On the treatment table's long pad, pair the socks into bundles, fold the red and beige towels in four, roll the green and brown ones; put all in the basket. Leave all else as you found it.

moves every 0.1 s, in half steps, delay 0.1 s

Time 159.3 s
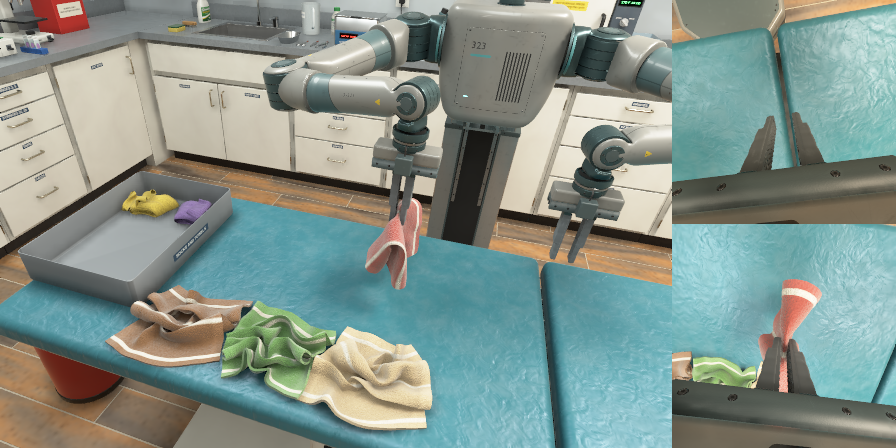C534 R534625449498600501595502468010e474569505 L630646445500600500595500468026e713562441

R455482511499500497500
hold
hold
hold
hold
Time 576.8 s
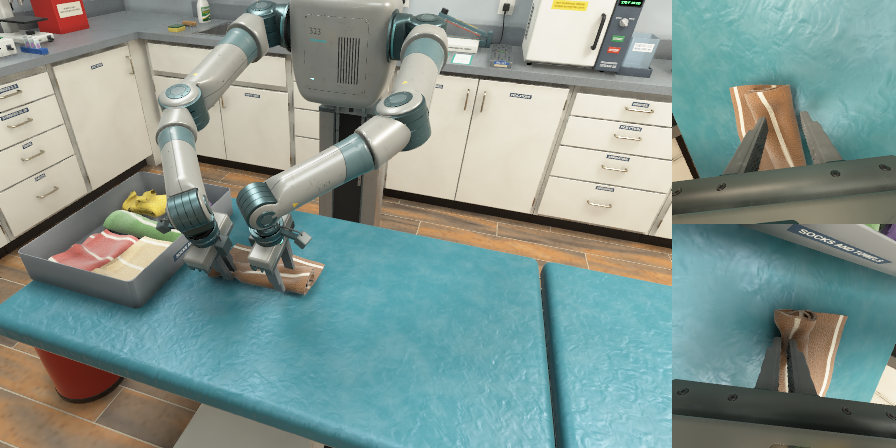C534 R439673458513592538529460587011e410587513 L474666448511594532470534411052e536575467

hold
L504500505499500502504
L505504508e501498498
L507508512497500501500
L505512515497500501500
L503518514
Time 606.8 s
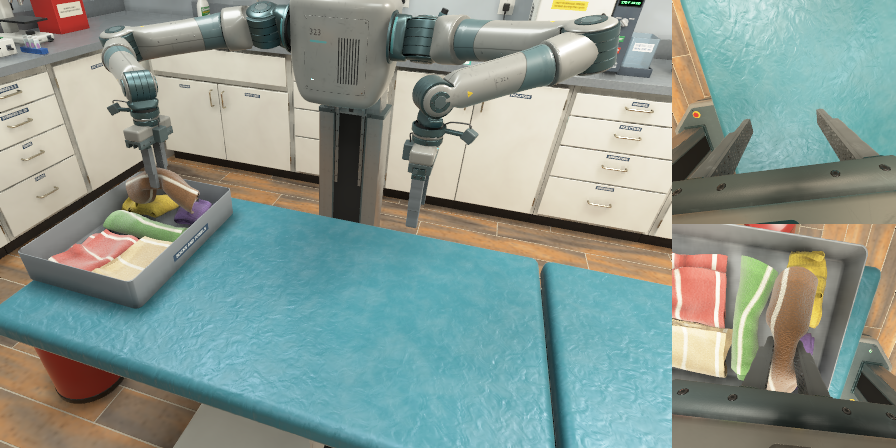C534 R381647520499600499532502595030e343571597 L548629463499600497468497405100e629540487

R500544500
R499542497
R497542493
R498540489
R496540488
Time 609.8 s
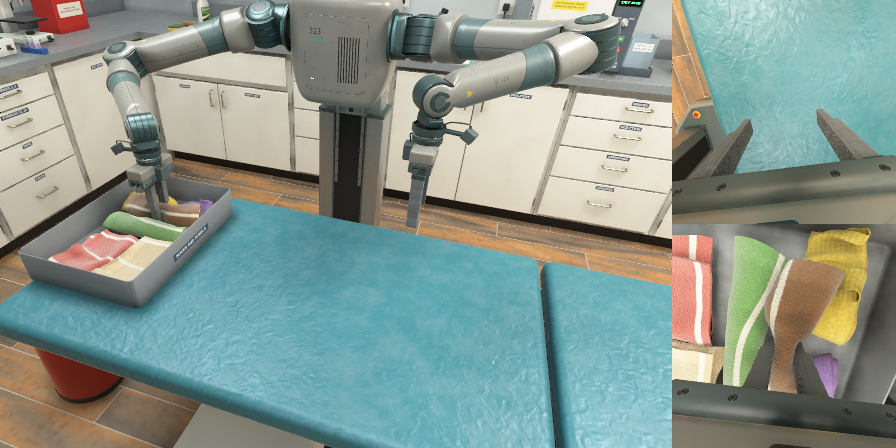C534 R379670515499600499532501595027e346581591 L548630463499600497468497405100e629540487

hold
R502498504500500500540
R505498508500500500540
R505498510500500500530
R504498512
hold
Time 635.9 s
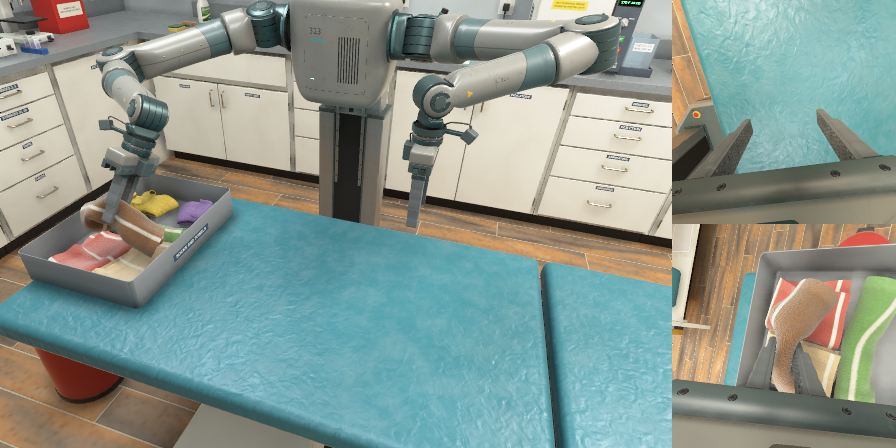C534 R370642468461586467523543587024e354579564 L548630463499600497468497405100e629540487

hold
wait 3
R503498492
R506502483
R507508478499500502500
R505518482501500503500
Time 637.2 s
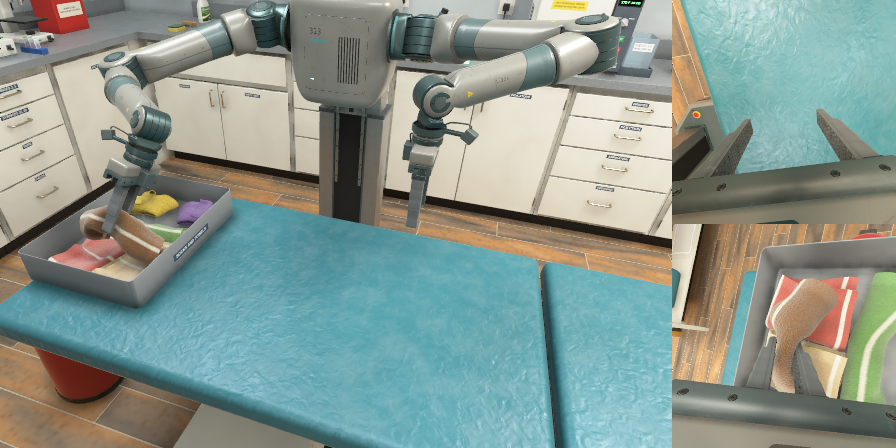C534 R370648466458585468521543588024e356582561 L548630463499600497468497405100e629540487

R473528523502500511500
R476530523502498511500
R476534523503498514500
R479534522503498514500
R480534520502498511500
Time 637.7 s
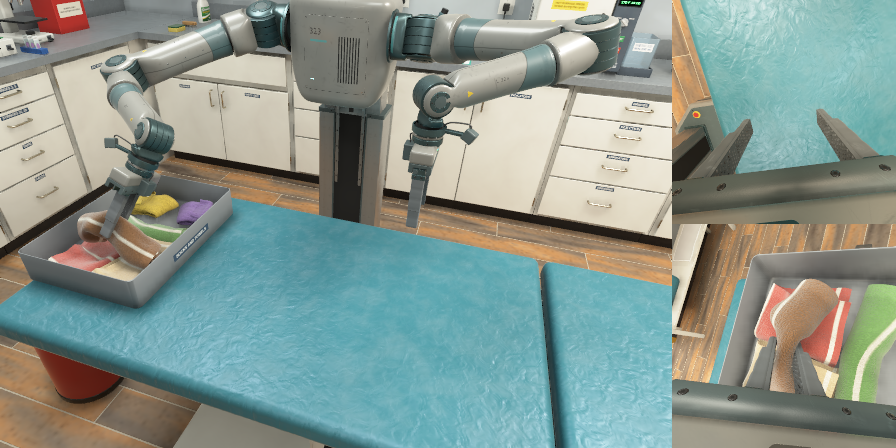C534 R365654470451582470517543589024e356585563 L548630463499600497468497405100e629540487

R481534519503498507500
R481536519502498504500
R483532515503498502500
R487526513e500504504
R495516508503498499500
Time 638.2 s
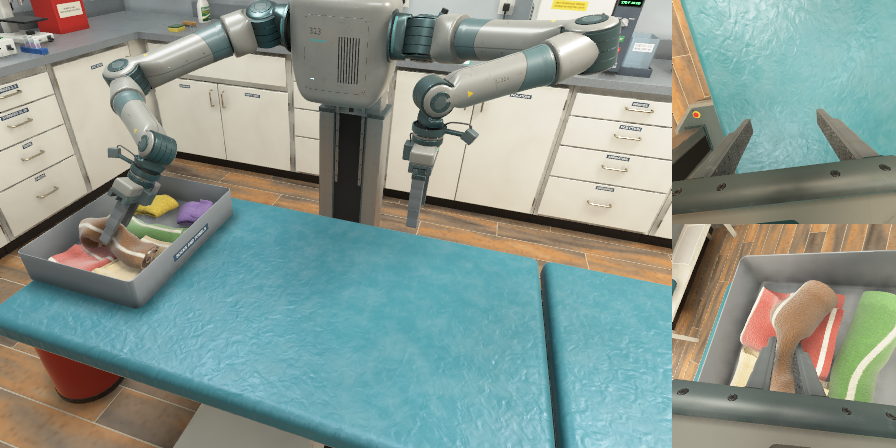C534 R361661473448580471514542590024e355587566 L548630463499600497468497405100e629540487

hold
hold
R499498502
hold
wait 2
R498500499499496497500
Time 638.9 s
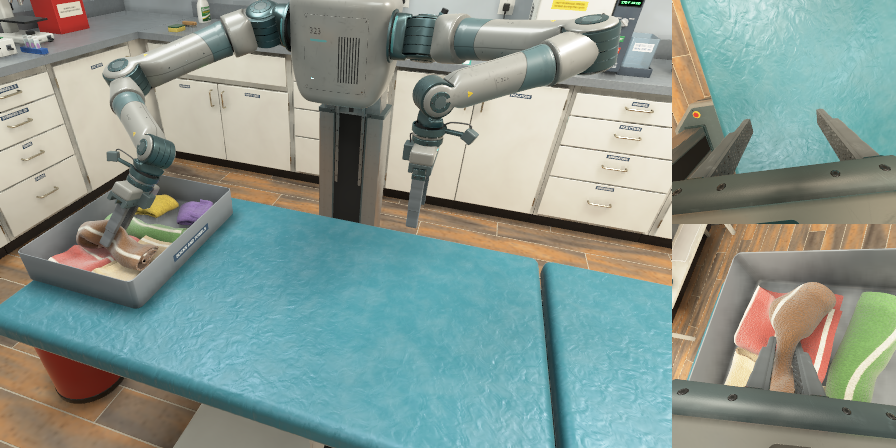C534 R360663474449581471514541590024e355587566 L548630463499600497468497405100e629540487

R497502498498492492500
R493504496497486486500
R493506496496482481500
R493506496496482476500
R498508496497484472500
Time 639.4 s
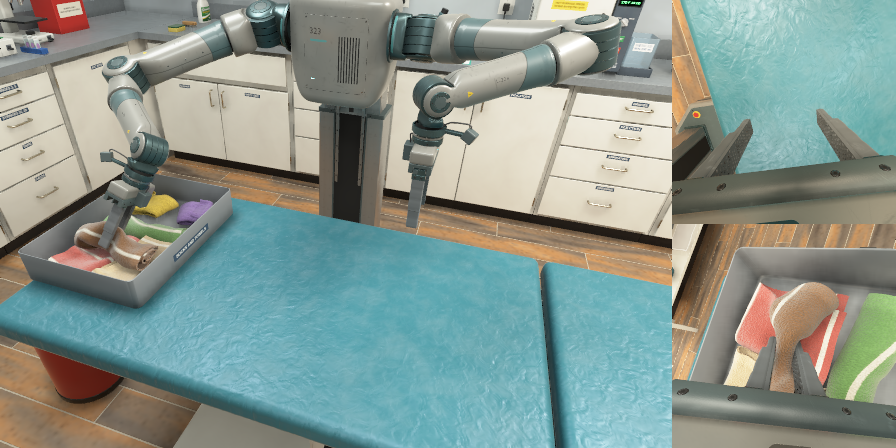C534 R359664473457584467510541591024e352585571 L548630463499600497468497405100e629540487

R499506497498486470500
R501506498498488470500
R500504500499490468500
R503502499499490468500
R502500501499494473500
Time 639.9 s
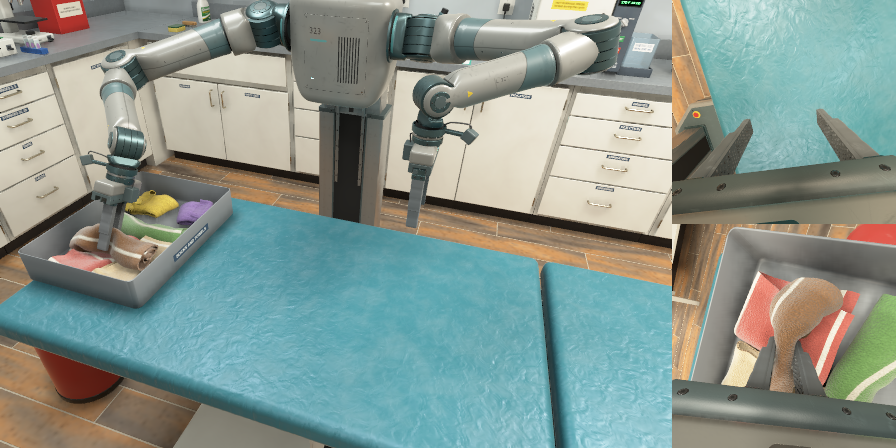C534 R359666472476590463510540591024e350583576 L548630463499600497468497405100e629540487

R503500502498494477500
hold
R502498501
R500498500499500497500
hold
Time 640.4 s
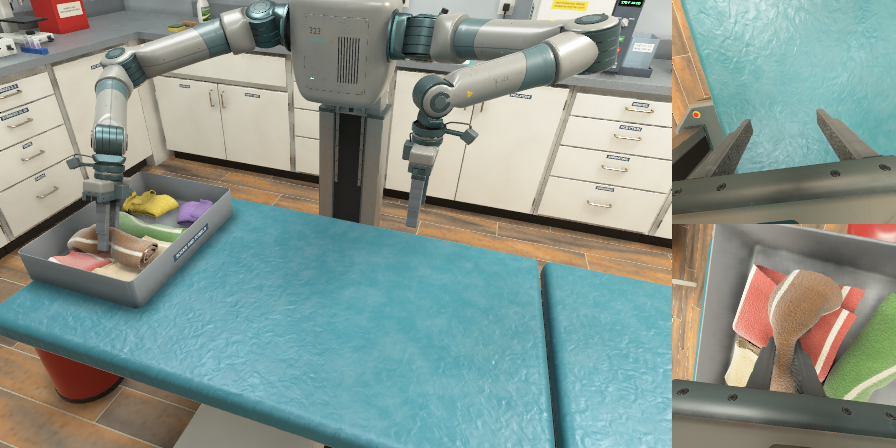C534 R359666472490592462512539591024e349583579 L548630463499600497468497405100e629540487

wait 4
R502496501
hold
hold
R501496503509502497522
R502496504518504495500
R502496504523506494500
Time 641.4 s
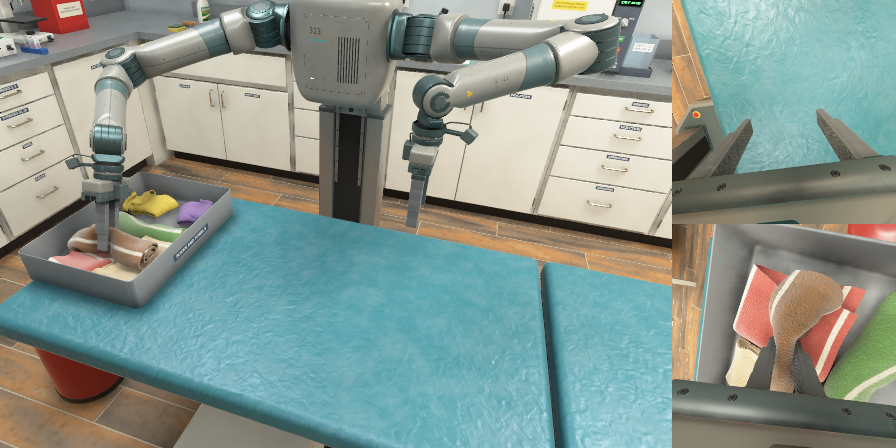C534 R359666472491592462513538591032e349582579 L548630463499600497468497405100e629540487

R504496505526506493500
R504496505
hold
hold
hold
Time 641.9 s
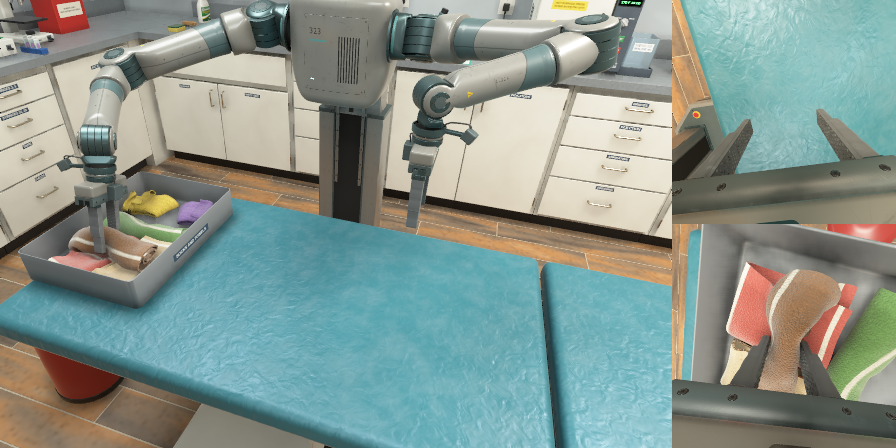C534 R360666473494597476517525595046e351581572 L548630463499600497468497405100e629540487

hold
hold
R501498503508502498538
R503498507515506495500
R503498509522508493500
R505498510522508493500
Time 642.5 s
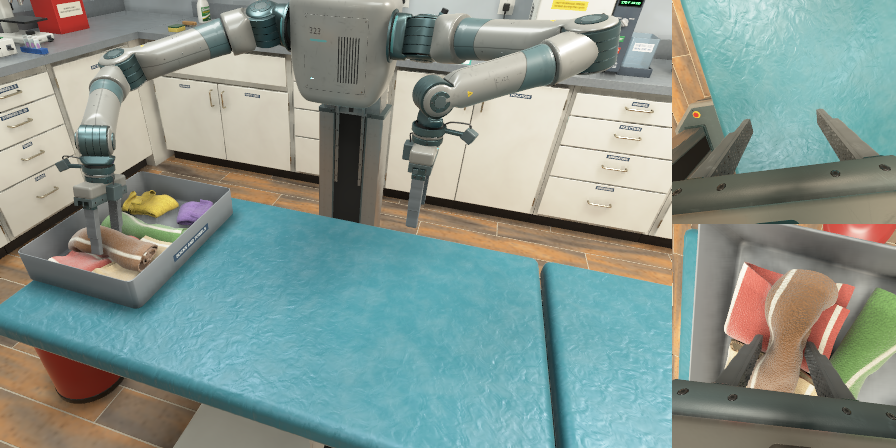C534 R360665473494598479519521596082e352581570 L548630463499600497468497405100e629540487

R503498509518506495500
hold
hold
hold
hold
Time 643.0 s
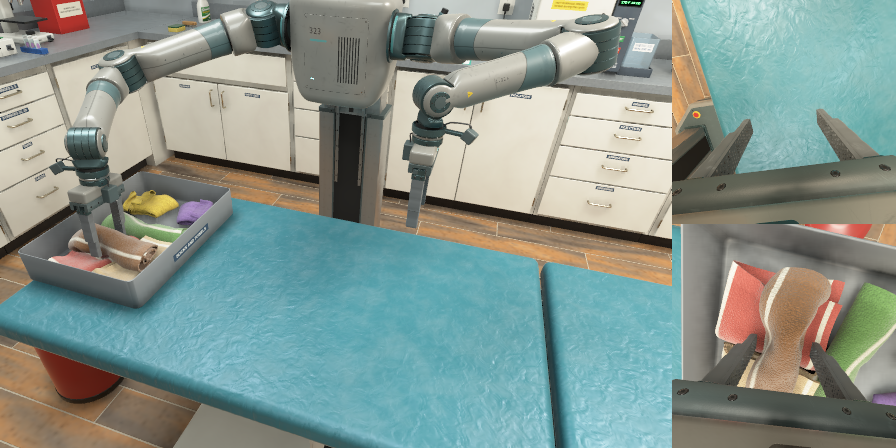C534 R360665474497599490523510597084e354581565 L548630463499600497468497405100e629540487

R503498499500502500540
R508498498
R512498496501504498500
R517498496503506499500
R518498498503508499500
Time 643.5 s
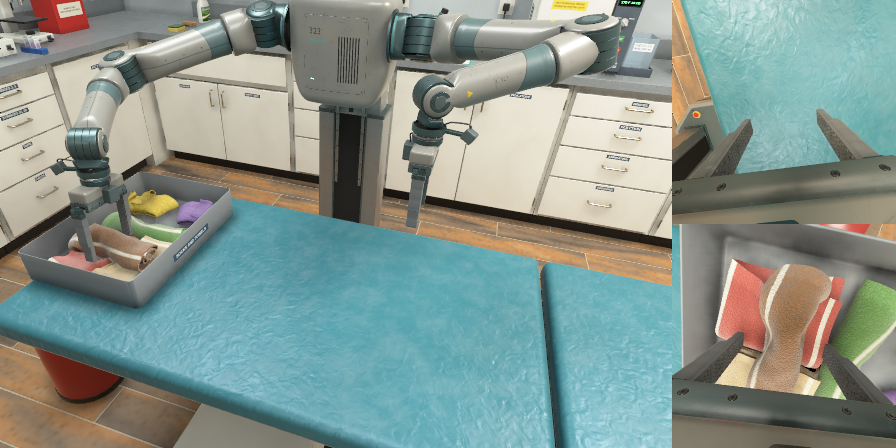C534 R362666474498600491525510596124e354581563 L548630463499600497468497405100e629540487

R519498500503506499500e508496481
R518498505503506499500
R518498509503506499500
R516500513
R514500511
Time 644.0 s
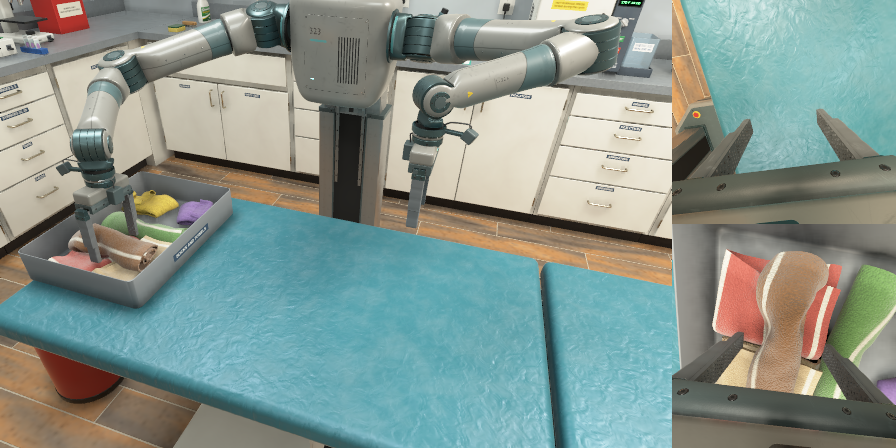C534 R365666474498600493529508595124e355581562 L548630463499600497468497405100e629540487

R508500510501502498500
hold
R502498504
hold
hold
R499486494
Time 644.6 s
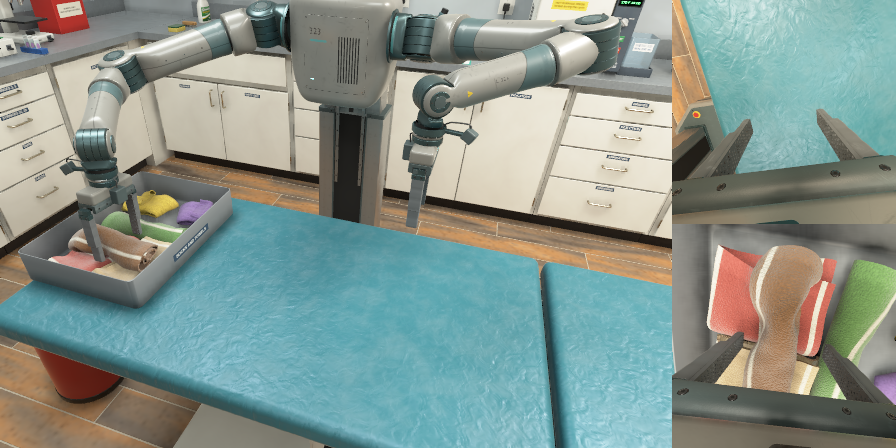C534 R366666475498600493530507595124e355581562 L548630463499600497468497405100e629540487

R497474491
R498452489500502500500
R499436494
R499422497
R501418503500502500500
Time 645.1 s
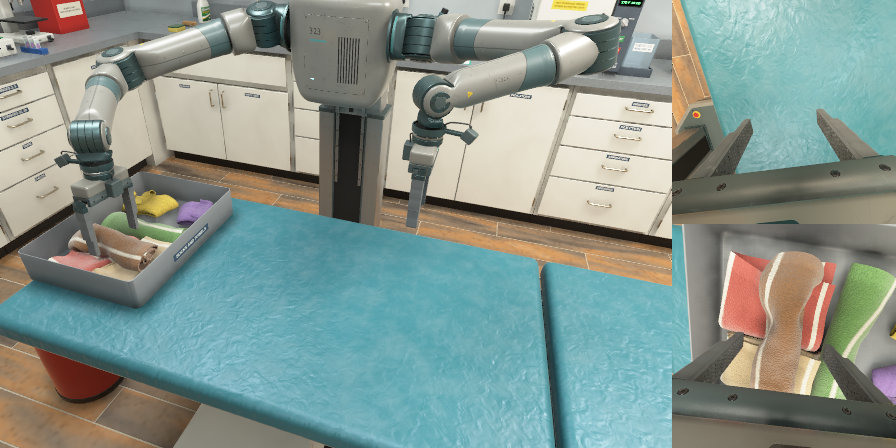C534 R366657473498600493531507595124e354577562 L548630463499600497468497405100e629540487

R502416504
R503416507
R505416508
R505418510
R505428510e494464501
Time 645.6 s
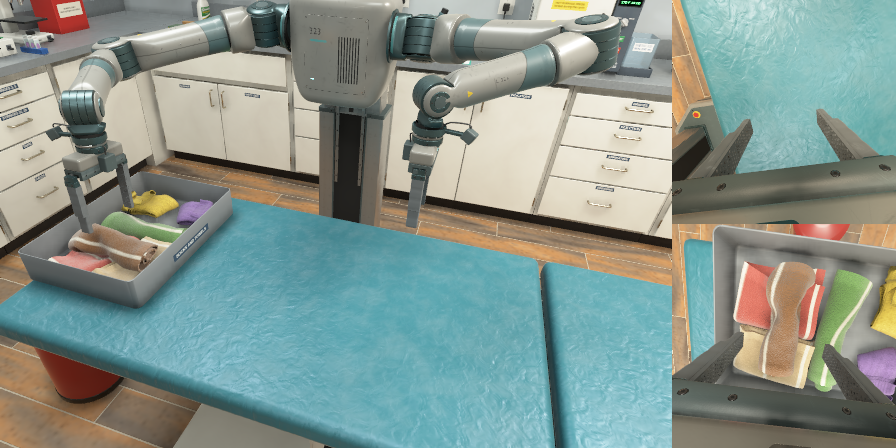C534 R366641474498600493531507595124e352571563 L548630463499600497468497405100e629540487

R505442508
R503462507
hold
hold
hold
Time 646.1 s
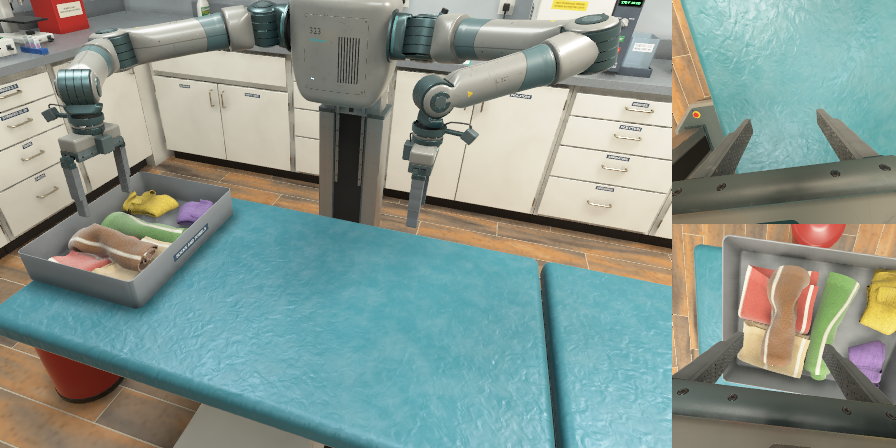C534 R367634475498600493531507595124e352566564 L548630463499600497468497405100e629540487

hold
R519486508
R542472513
R572456521
R594446528502500501500
R608444532
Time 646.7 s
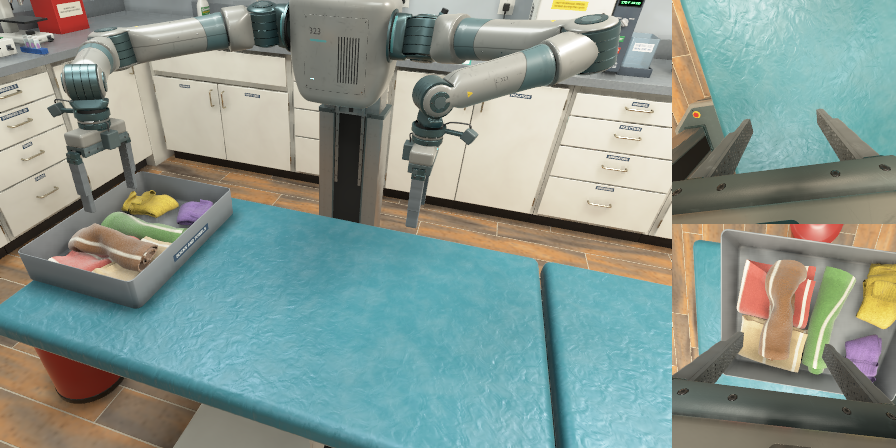C534 R372630476498600493531507595124e351565564 L548630463499600497468497405100e629540487

R615448532503500499500
R618458531
R621470531504500498500e522490459
R622478529e526492453
R625482528e528490449
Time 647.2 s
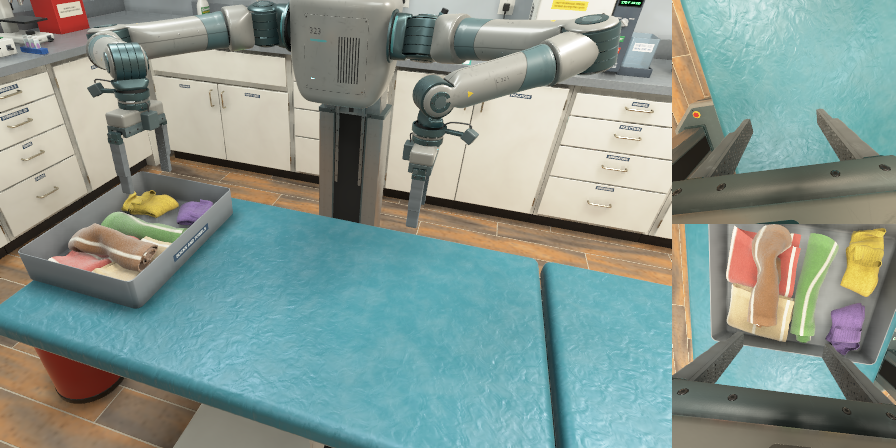C534 R394621482498600494532506595124e353563559 L549630463499600497468497405100e629540487

R626486529e535498442
R627486528e541498436
R628486526501500498500
R628488526
R631492525
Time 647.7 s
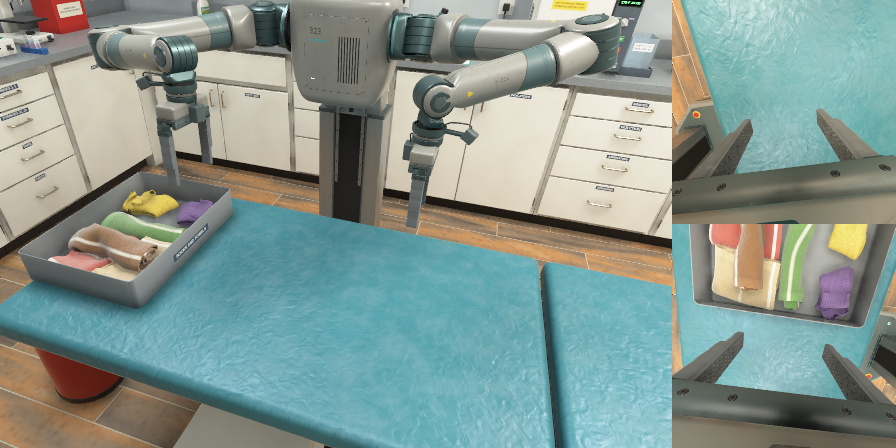C534 R419618486498600495532505595124e360561548 L549630463499600497468497405100e629540487

R630494524503500499500
R616496520
R593496518
R559496512501500498500
R531498508
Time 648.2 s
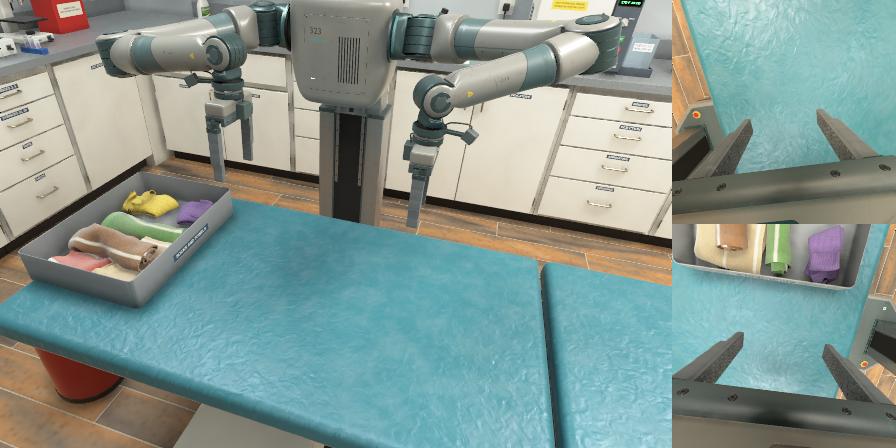C534 R445617490498600496532504595124e373562532 L549630463499600497468497405100e629540487

hold
hold
hold
hold
hold
hold
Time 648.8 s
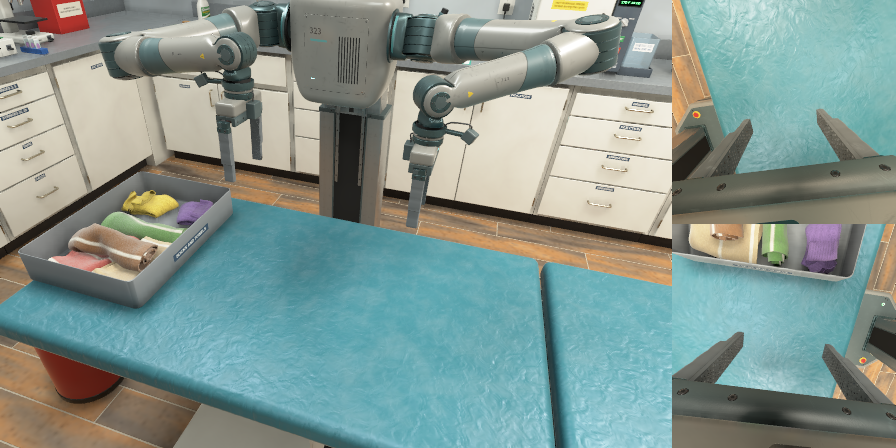C534 R447617491499600497532504595124e374562531 L549630463499600497468497405100e629540487

hold
R496498502
hold
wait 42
R482500498500500500497
R462500492500500500496
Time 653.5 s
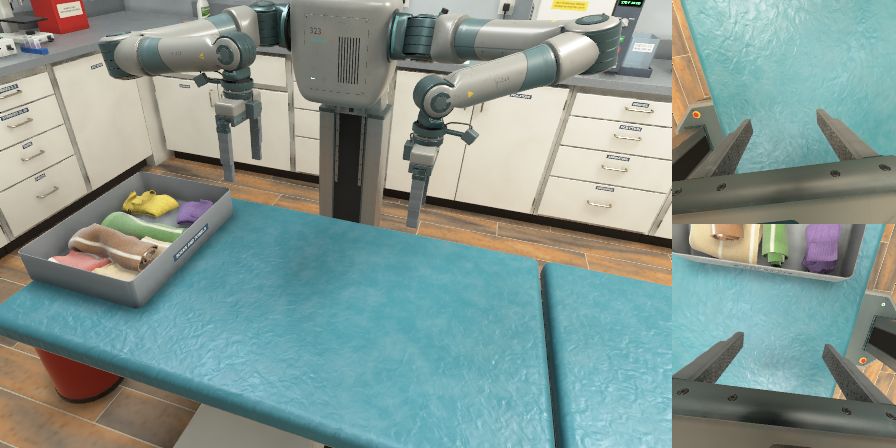C534 R447617490499600497532504595121e373562532 L549630463499600497468497405100e629540487

R434502484
R416504479500500500497
R402508475
R401512472500500500497
R403516470e460502548
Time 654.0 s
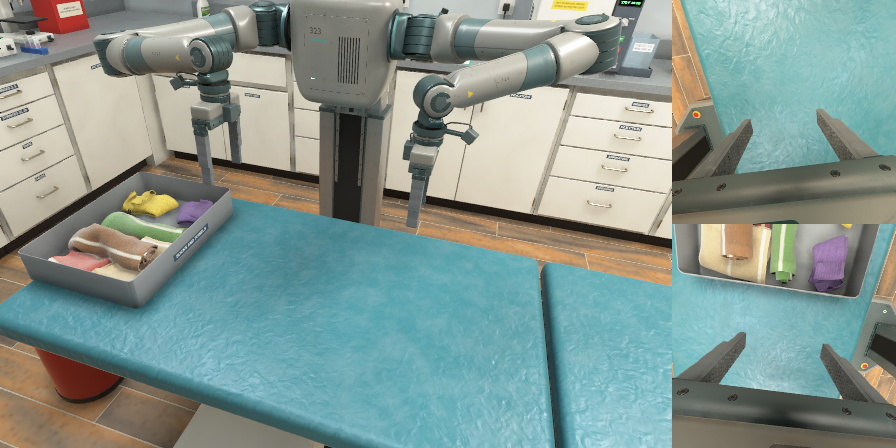C534 R431619486499600497532503595114e366563540 L549630463499600497468497405100e629540487

R404518471498500499497
R407520471
R410522470499500502497
R413524470499500502500
R414526468
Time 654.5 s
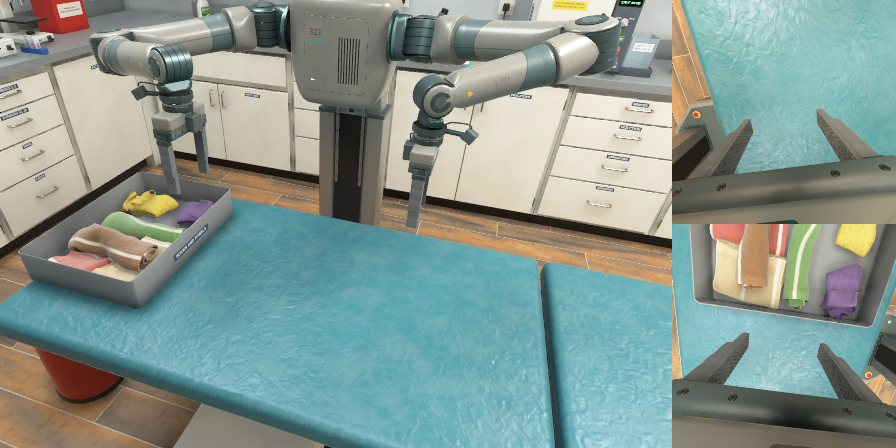C534 R415622481499600497532503595108e361563547 L549630463499600497468497405100e629540487

R413530465
R412538462500500500500
R411548461
R412556460
R420562462500500500500
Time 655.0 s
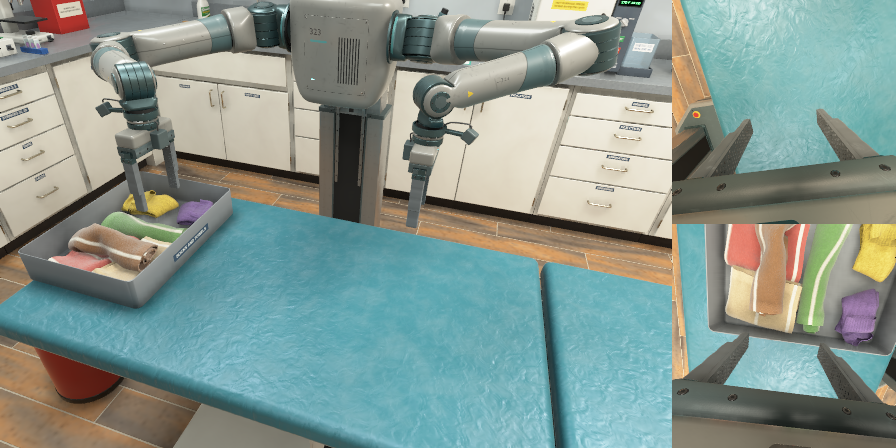C534 R395631472500600498532502595108e359567551 L549630463499600497468496405100e629540487

R429566466
R447572475e511526490
R461576482
R475586491
R484594495499500502500
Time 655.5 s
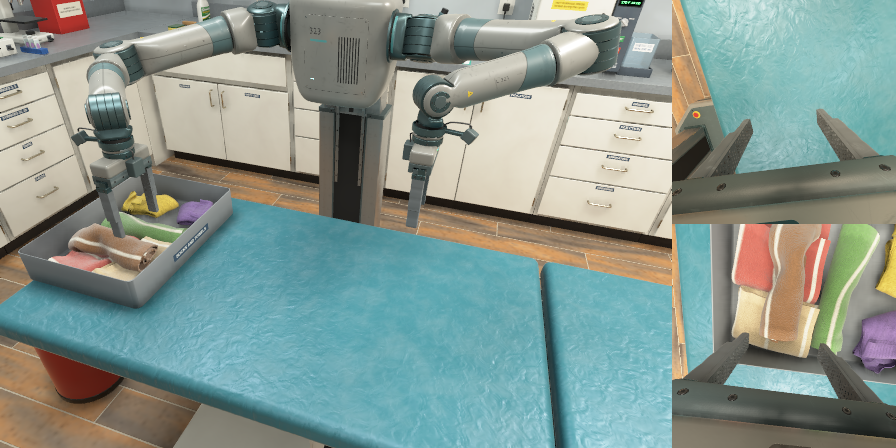C534 R385646467500600498532502595108e360573550 L549630463499600497468496405100e629540487

R489600498
R496598500
R497586501
R499570502
R499544502
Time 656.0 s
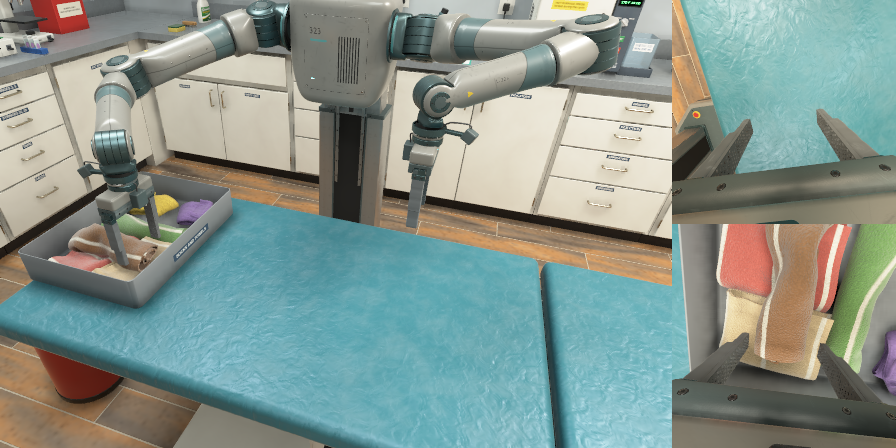C534 R383663467499600498531502595108e362581549 L548630463499600497468497405100e629540487

R501522503
R502506501500500500500
hold
hold
hold
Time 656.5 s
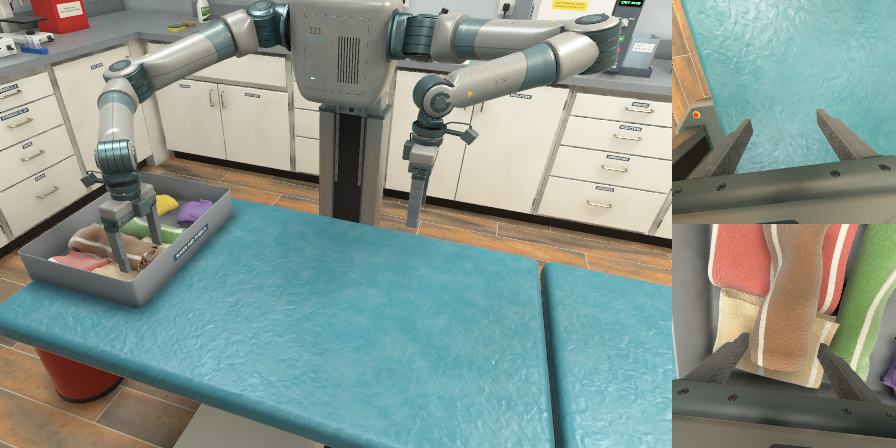C534 R383667467499600499532502595108e364584549 L549630463499600497468497405100e629540487

hold
hold
hold
R502496501
hold
hold
R501494503501500498500
R501492503503500499500
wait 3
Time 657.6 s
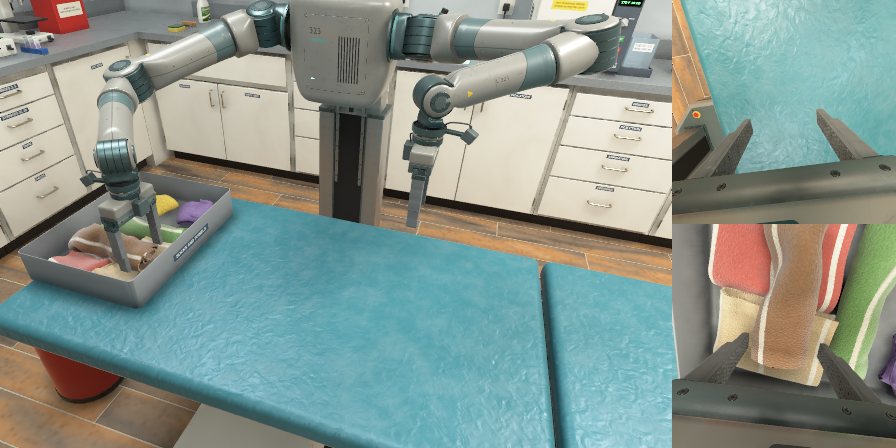C534 R384666466500600499531501595108e364583548 L548630463499600497468497405100e629540487

R500498504500500500497
R500498504500500500496
hold
R501498503500500500497
R501498503
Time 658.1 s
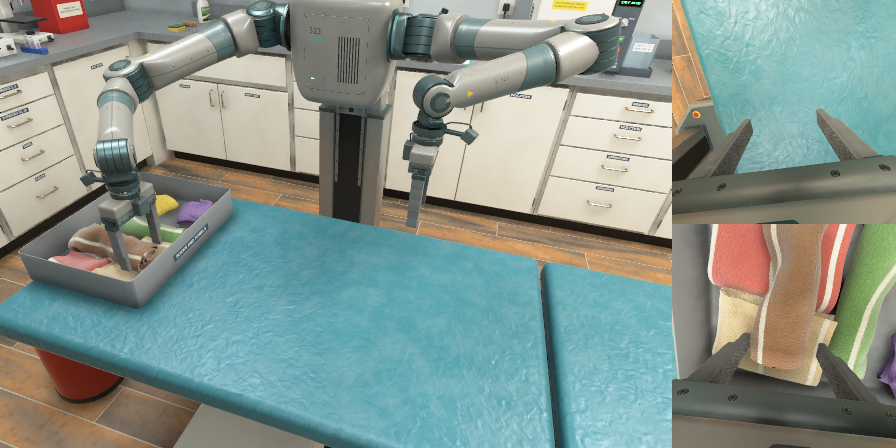C534 R384666467500600500531500595101e364583549 L549630463499600497468497405100e629540487

R501498503500500500497
hold
R501498503500500500497
hold
R501498503500500500497
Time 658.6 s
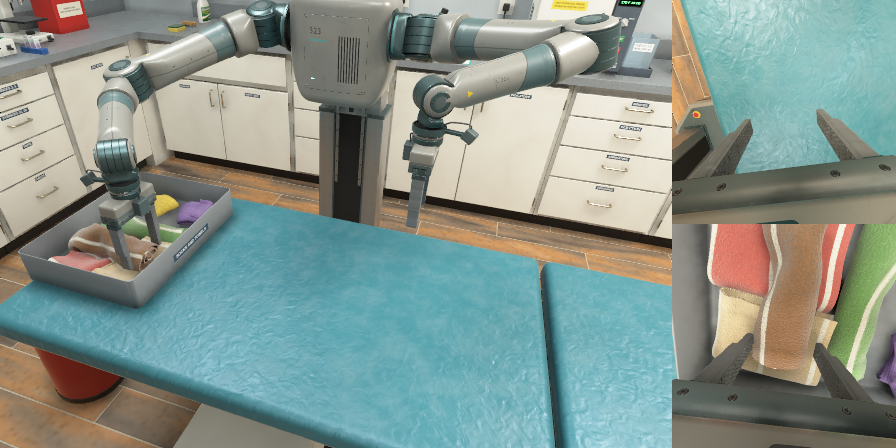C534 R384666467500600500532500595095e364583549 L549630463499600497468497405100e629540487

hold
R499498502500500500497
hold
R499498502500500500497
hold
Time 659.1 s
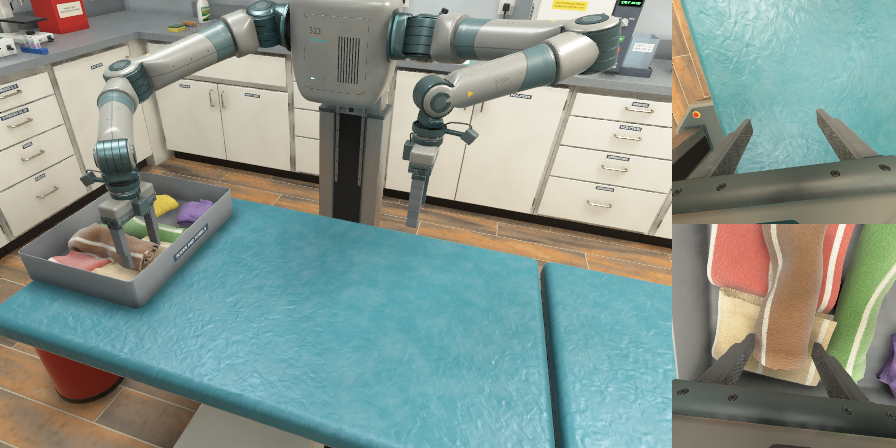C534 R384666467500600500532500595086e364583549 L549630463499600497468497405100e629540487

R502498501500500500497
hold
R501498503500500500497
hold
R499498502498500499497
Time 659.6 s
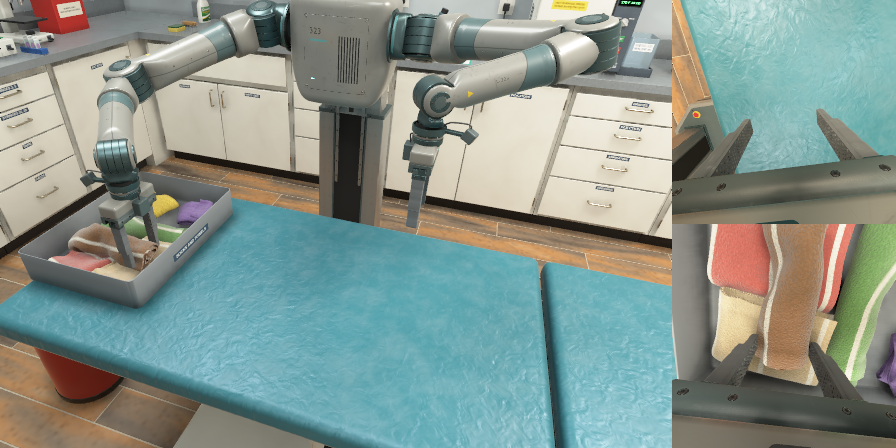C534 R384666467500600500531500595080e364583548 L549630463499600497468497405100e629540487

hold
R501498503500500500497
R501498503
R501498503500500500497
hold
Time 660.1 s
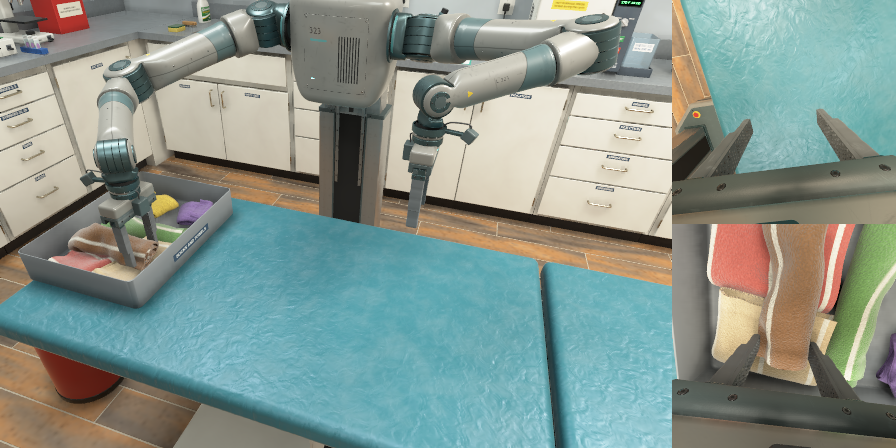C534 R384666467500600500531500595071e364583549 L549630463499600497468497405100e629540487

R499498502500500500497
hold
R501498503500500500497
R502498501500500500532
R499498497503500499500
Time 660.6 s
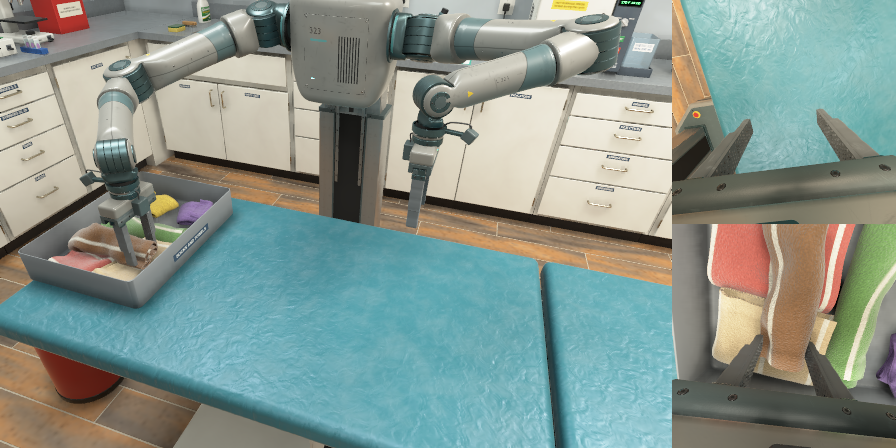C534 R384666467500600500531500595066e364583549 L549630463499600497468497405100e629540487

R498498492507500497500
R497498491
hold
hold
hold
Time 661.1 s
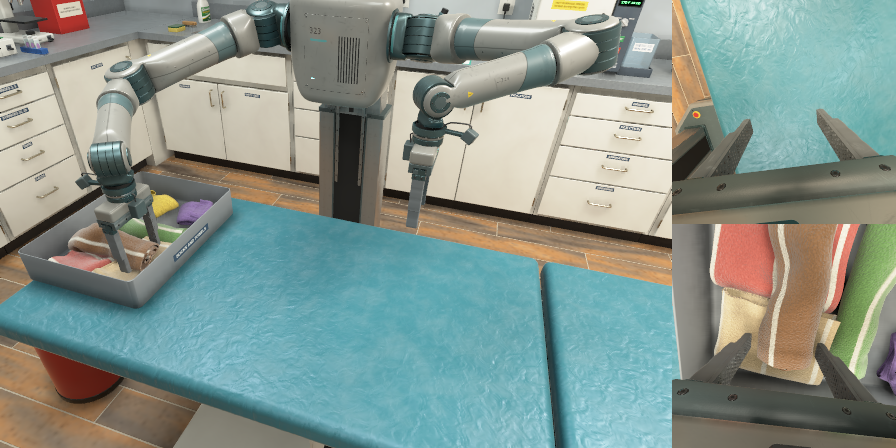C534 R383666465501600503531497595100e366583546 L549630463499600497468497405100e629540487

hold
R499502502503500499500
R499506502506500499500
R500510500508500498500
R502512501508500498500
hold
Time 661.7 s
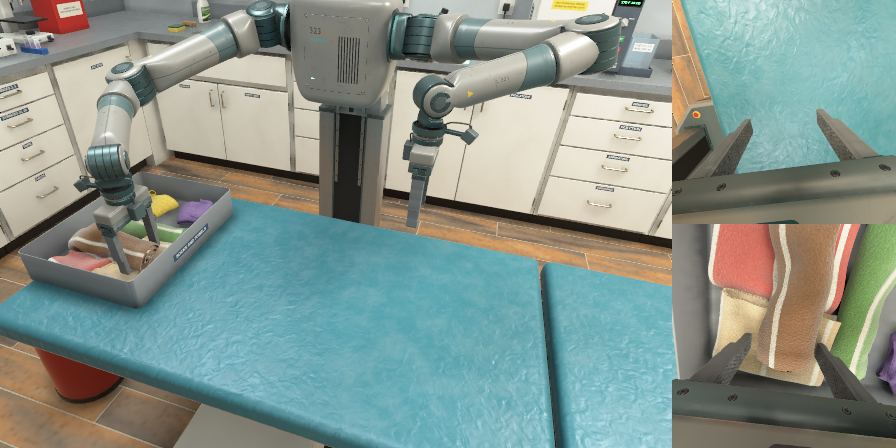C534 R383668465502600507531493595100e368584543 L549630463499600497468497405100e629540487

hold
hold
hold
R500498504500500500497
R502498508
R502498511500500500497
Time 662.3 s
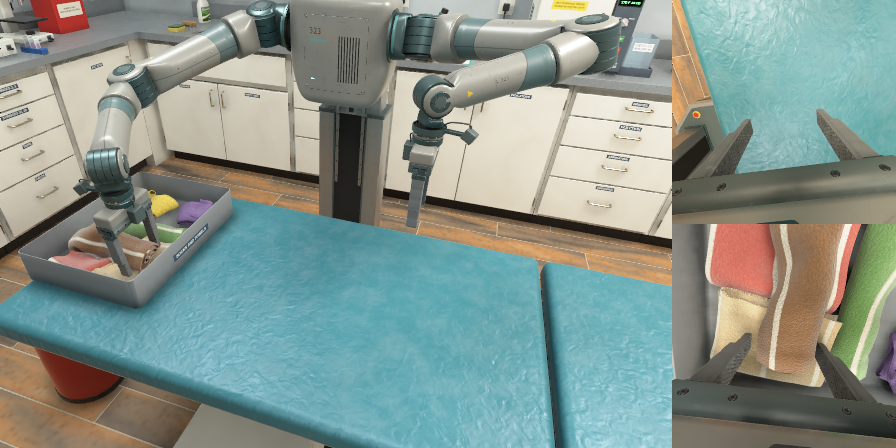C534 R383669465502600508531491595097e368584543 L549630463499600497468497405100e629540487

R502498511
R501498510500500500497
hold
R502498504500500500497
hold
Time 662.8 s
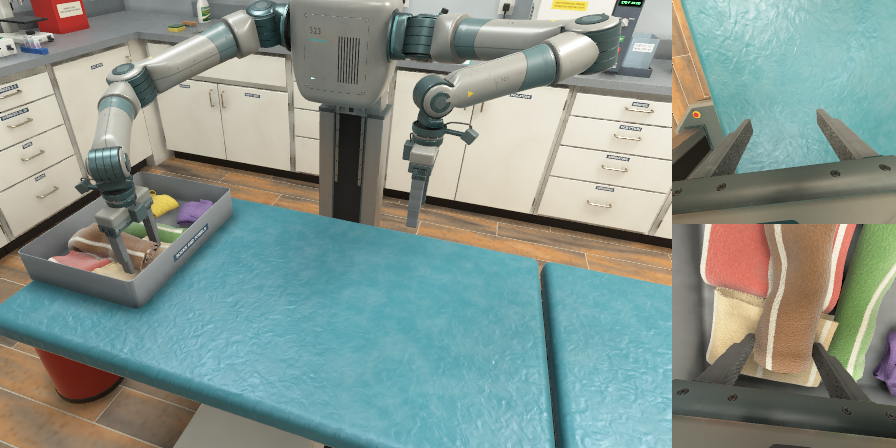C534 R384668467502600508531491595091e368584544 L549630463499600497468497405100e629540487

R501498503500500500497
hold
R501498503500500500497
hold
R501498503500500500497
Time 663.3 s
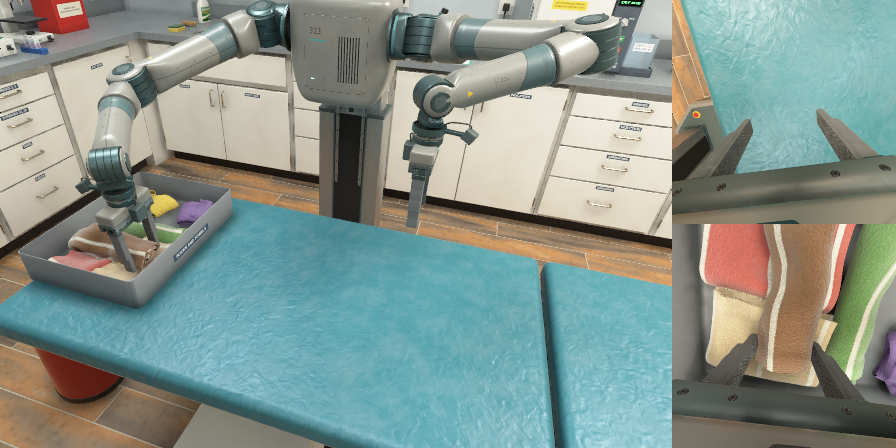C534 R384668467502600508531491595082e368584544 L549630463499600497468497405100e629540487

hold
R499498502500500500497
hold
R500498500498500499497
hold
